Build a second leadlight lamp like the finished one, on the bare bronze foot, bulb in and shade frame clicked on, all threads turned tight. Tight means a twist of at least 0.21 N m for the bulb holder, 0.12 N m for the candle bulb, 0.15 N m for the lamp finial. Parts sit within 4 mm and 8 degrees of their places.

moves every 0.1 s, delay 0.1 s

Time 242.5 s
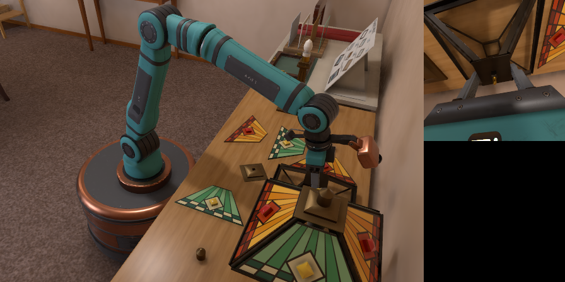C538 R579672421518598492540500592068

R506448544
R507449553
R508451557
R509453558
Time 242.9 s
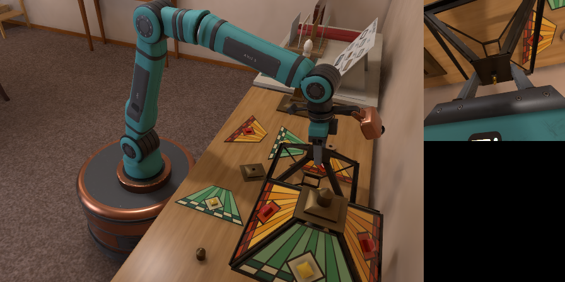C538 R581656434518598492540501592068

R509455560
R508456560
R508457561
R508458561
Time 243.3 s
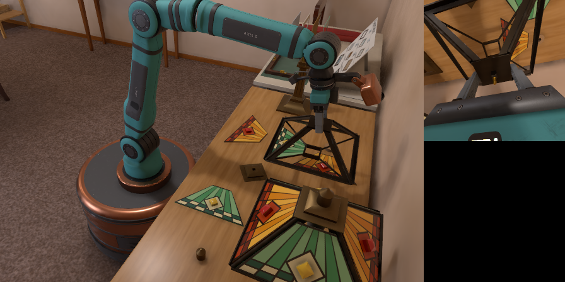C538 R584644451518598491540501592068

R509459562
R509459562
R509459562
R508460562
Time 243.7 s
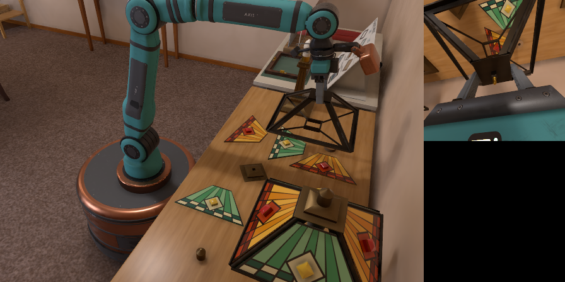C538 R587630474518598491540501592068

R508460562
R509460563
R509460563500501499500
R509461563
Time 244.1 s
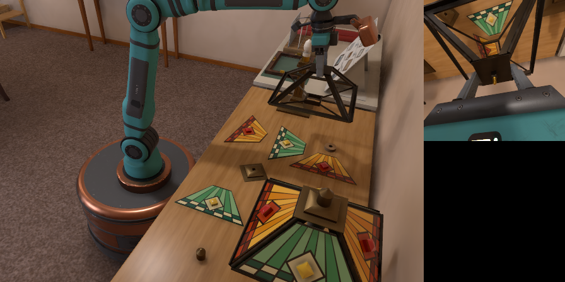C538 R590617494518598491540501592068

R509462563
R508462563
R508462563
R508463563
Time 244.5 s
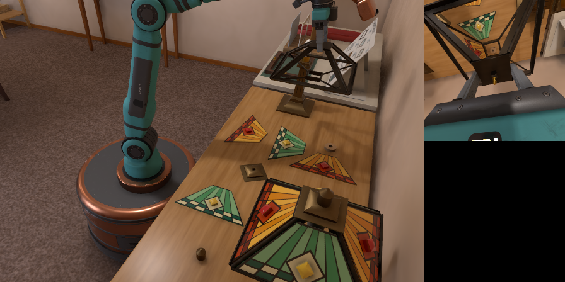C538 R593605515518598491541501591068

R509464564
R509465565
R509467566
R509469567
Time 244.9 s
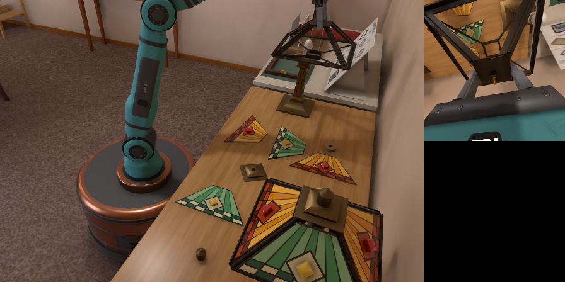C538 R596594536518598491541501591068

R509473568
R509480568
R509490567
R508501562
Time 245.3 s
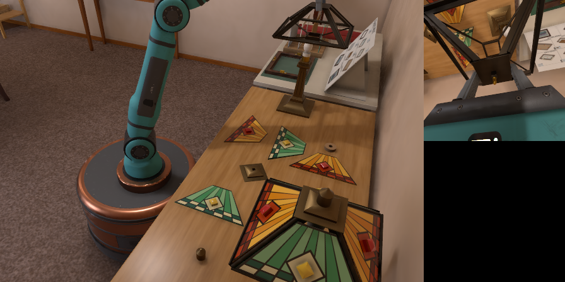C538 R599586558518598491541501591068

R505512545
R502518527
R499515511
hold
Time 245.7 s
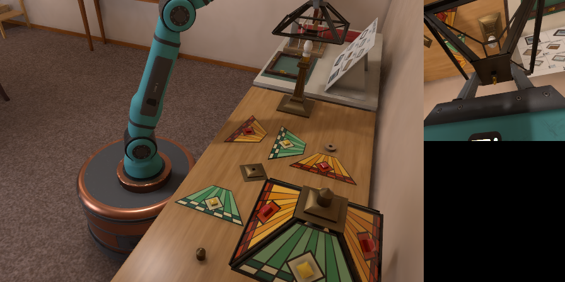C538 R601591572518598491541501591068

hold
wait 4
R498497499
hold
hold
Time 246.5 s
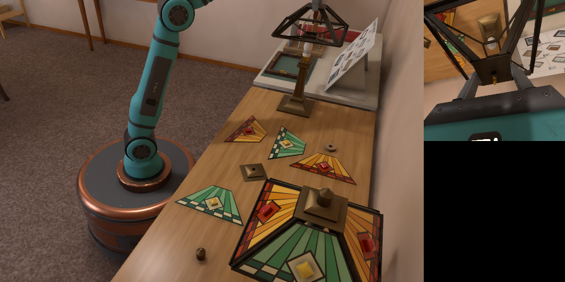C538 R601592573518598491541501591068

R497503498
R496511498
R496522498
R497530499
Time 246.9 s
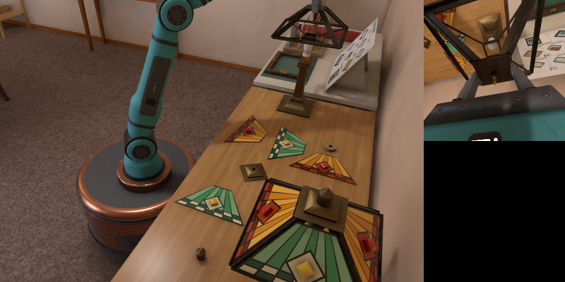C538 R600595572518598491541501591068

R498535499
R499537500
R498536500
R498535500
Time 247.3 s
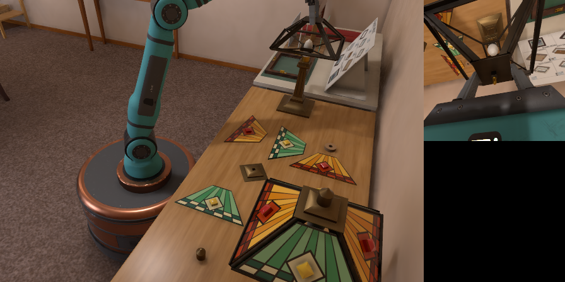C538 R600605572518598491541501591068

R498528500
R498520500
R498512500
R498509500
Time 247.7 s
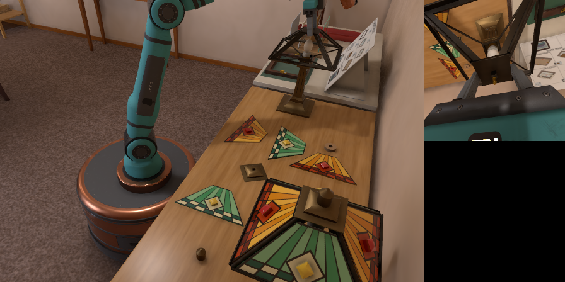C538 R600616572518598491541501591068

R499508500
R498507500
R498504499
hold
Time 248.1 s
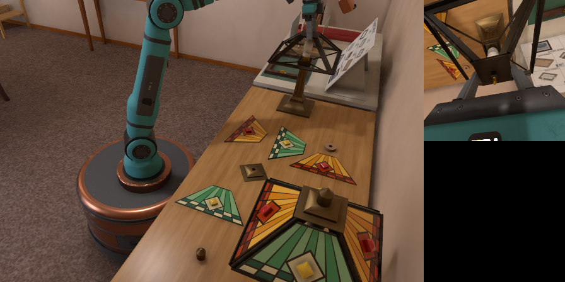C538 R600620572518598491541501591068

hold
hold
R499501500
R499504500
R498507500
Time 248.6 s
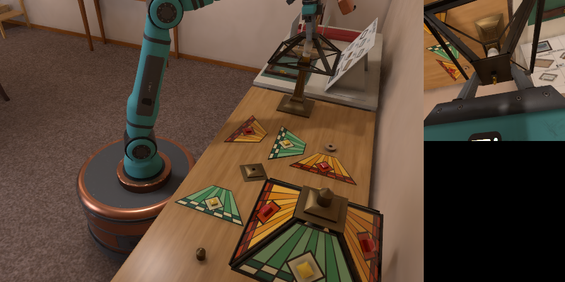C538 R600620572518598492541500591068

R499510500
R499513500
R499516500
hold
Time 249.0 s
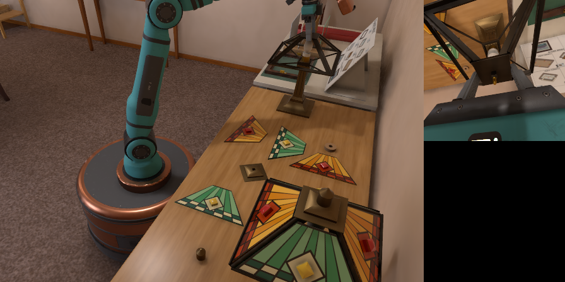C538 R600621572519598492541500591068

hold
hold
R499510500
R499506500
R499500500
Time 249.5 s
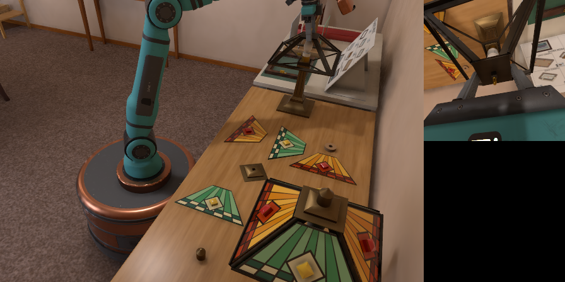C538 R600621572520598491541500591068

R498496500
R498495500
hold
hold
hold
R498497500500500500500
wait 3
R498498500500500500516
hold
